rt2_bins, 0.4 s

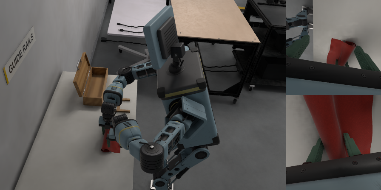R 443 61 13, -1 0 -100, -100 2 1, 48. L 355 263 139, -1 -12 -99, 100 -2 -1, 110. Base. Camera 291 1263 1331, -2 -77 -63, -100 -4 8

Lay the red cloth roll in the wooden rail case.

0 128 128 128 128 128 128 169 128 128 128 128 128 128 1 128 128 128
